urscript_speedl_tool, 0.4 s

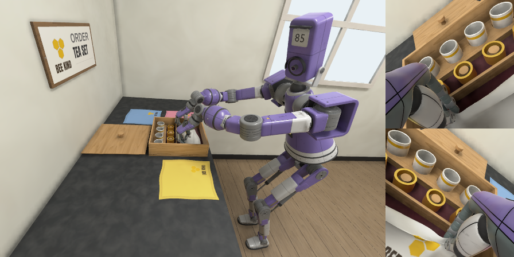R -16 589 1071, 10 100 1, -99 10 -10, 0, tips 11 46 122, 17 57 126, 4 59 123, -12 53 122. L 2 589 890, 10 100 1, 99 -10 10, 0, tips 12 -44 122, 21 -52 126, 3 -55 124, -13 -48 122. Base. Camera 648, 5 49 87, 100 -10 0

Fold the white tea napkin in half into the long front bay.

speedl(in_tool([0.000, 0.020, 0.027, 0.12, 0.00, 0.00]), a=5) # right
rq_move(255) # right
set_thumb([0.000, 0.000, 0.000]) # right
set_index([0.000, 0.000, 0.000]) # right
set_middle([0.000, 0.000, 0.000]) # right
set_ring([0.000, 0.000, 0.000]) # right
speedl(in_tool([-0.001, -0.018, 0.029, -0.14, 0.00, 0.00]), a=5) # left
rq_move(255) # left
set_thumb([0.000, 0.000, 0.000]) # left
set_index([0.000, 0.000, 0.000]) # left
set_middle([0.000, 0.000, 0.000]) # left
set_ring([0.000, 0.000, 0.000]) # left
set_base([0.000, 0.000, 0.000])
